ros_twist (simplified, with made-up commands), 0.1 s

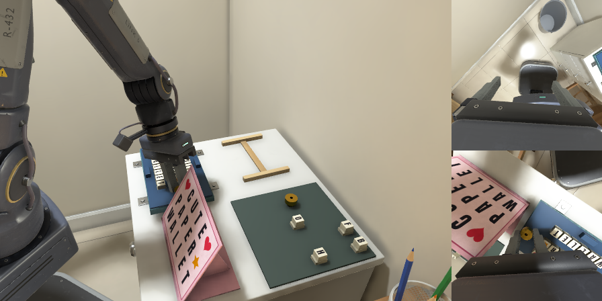R 319 -341 765, -8 -26 -96, 15 95 -27, 26. L 368 168 958, 0 0 -100, 0 -100 0, 110. Base. Camera -94 -667 1226, 72 37 -58, 46 -89 -1

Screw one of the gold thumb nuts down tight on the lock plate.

right_twist: {linear: {x: 0.000, y: 0.000, z: 0.000}, angular: {x: -0.11, y: -0.38, z: -1.40}}
right_gripper: {position: 0.020}
left_twist: {linear: {x: 0.000, y: 0.000, z: 0.000}, angular: {x: 0.00, y: 0.00, z: 0.00}}
left_gripper: {position: 0.110}
cmd_vel: {linear: {x: 0.000, y: 0.000}, angular: {z: 0.00}}
